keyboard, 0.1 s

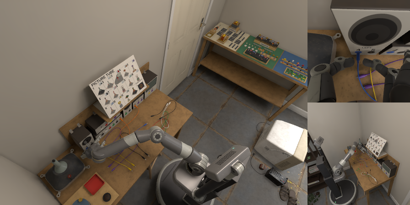R -409 1382 533, -49 76 43, 67 1 75, 21, tips 0 -23 157, 30 125 157, 0 21 160, -30 122 159. Camera 1460, 6 81 59, 100 -7 0

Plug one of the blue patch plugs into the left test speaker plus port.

> d1 r6 s2
